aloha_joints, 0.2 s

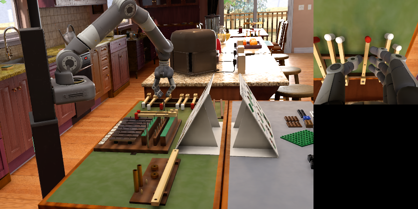R joints 5 46 27 94 -37 56 -130, 618 160 94, -5 4 -100, -83 56 6, 18, tips 0 -22 176, 30 19 178, 0 20 178, -30 20 178. Torso joints 787. Base. Camera -164 -1785 627, 34 90 -27, 93 -37 -6
[0.080, 0.804, 0.465, 1.638, -0.642, 0.971, -2.270, 0.12, 0.000, -0.022, 0.176, 0.030, 0.019, 0.178, 0.000, 0.020, 0.178, -0.030, 0.020, 0.178, 0.787, 0.000, 0.000, 0.000]

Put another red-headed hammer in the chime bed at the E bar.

[0.050, 0.836, 0.447, 1.620, -0.642, 0.954, -2.215, 0.12, 0.000, -0.021, 0.176, 0.030, 0.019, 0.178, 0.000, 0.020, 0.178, -0.030, 0.019, 0.178, 0.787, 0.000, 0.000, 0.000]
